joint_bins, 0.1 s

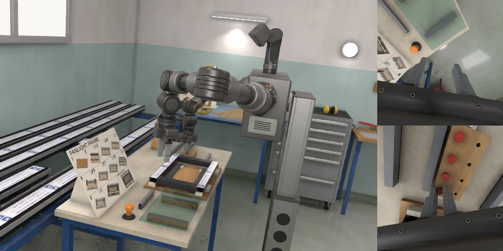R joints 75 50 -111 91 -57 -10 12, 471 -401 866, 0 0 -100, -88 -47 0, 12. L joints 125 67 -124 125 -81 9 5, 393 442 1126, 0 0 -100, -65 76 0, 50. Torso joints 875. Base. Camera 64 1695 1593, 19 -95 -25, -97 -22 11

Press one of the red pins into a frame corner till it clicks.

128 128 128 128 128 128 128 0 128 128 128 128 128 128 128 115 128 128 128 128
